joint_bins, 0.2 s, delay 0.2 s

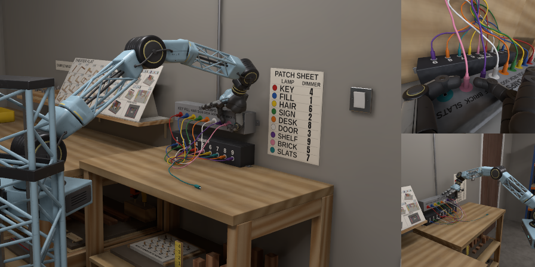R joints 27 48 -7 57 38 74 -106, 885 -326 171, 32 41 -85, 37 78 51, 23, tips 0 -26 157, 30 122 160, 0 20 160, -30 126 156. Torso joints 410. Base. Camera -1297 -1089 573, 91 37 -19, 38 -93 1

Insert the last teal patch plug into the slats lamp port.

126 126 122 129 133 131 125 37 128 129 128 128 129 127 128 128 128 128 128 128 128 128 128 128
